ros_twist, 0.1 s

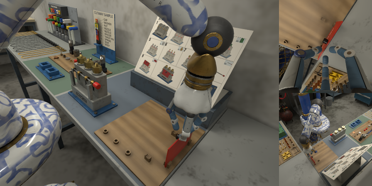R 431 -343 924, 0 0 -100, -2 -100 0, 23, tips 0 -20 146, 17 10 146, -17 10 146. Base. Camera 110 -453 1237, 63 56 -54, 69 -72 7

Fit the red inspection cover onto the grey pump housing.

twist: {linear: {x: 0.018, y: -0.009, z: -0.070}, angular: {x: 0.00, y: 0.00, z: 0.09}}
gripper: {position: 0.024}
thumb: {thumb_x: 0.000, thumb_y: 0.000, thumb_z: 0.000}
index: {index_x: 0.000, index_y: 0.000, index_z: 0.000}
middle: {middle_x: 0.000, middle_y: 0.000, middle_z: 0.000}
cmd_vel: {linear: {x: 0.000, y: 0.000}, angular: {z: 0.00}}
